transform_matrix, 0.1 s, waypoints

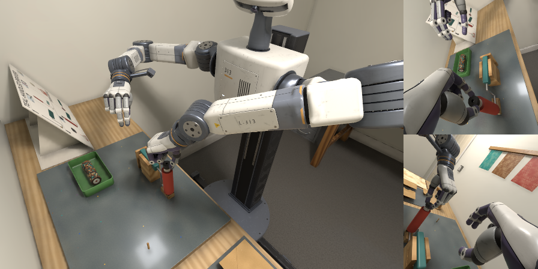R 501 -121 230, 29 50 -82, 41 71 57, 46, tips 15 16 125, 24 77 126, 7 77 126, -10 40 66, -22 39 59. L 471 62 174, 0 0 -100, -42 91 0, 8, tips 14 -31 124, 16 -63 126, 7 -45 69, -10 -42 62, -21 -40 56. Base. Camera 705 472 647, -52 -59 -62, -77 64 4
right matrix: -0.865 0.411 0.287 0.501 0.501 0.709 0.496 -0.121 0.000 0.573 -0.819 0.230; gripper: 0.046; thumb: 0.015 0.016 0.125; index: 0.024 0.077 0.126; middle: 0.007 0.077 0.126; ring: -0.010 0.040 0.066; little: -0.022 0.039 0.059
left matrix: -0.908 -0.420 -0.002 0.471 -0.420 0.908 -0.002 0.062 0.003 -0.001 -1.000 0.174; gripper: 0.008; thumb: 0.014 -0.031 0.124; index: 0.016 -0.063 0.126; middle: 0.007 -0.045 0.069; ring: -0.010 -0.042 0.062; little: -0.021 -0.040 0.056
base: 0.000 0.000 0.000

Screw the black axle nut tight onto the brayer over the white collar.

right matrix: -0.865 0.411 0.287 0.501 0.501 0.709 0.496 -0.120 0.001 0.573 -0.819 0.230; ring: -0.010 0.041 0.065; little: -0.021 0.039 0.057
left matrix: -0.909 -0.416 -0.001 0.471 -0.416 0.909 -0.007 0.062 0.004 -0.006 -1.000 0.173; gripper: 0.000; thumb: 0.011 -0.048 0.120; index: 0.021 -0.047 0.120; middle: 0.007 -0.045 0.068
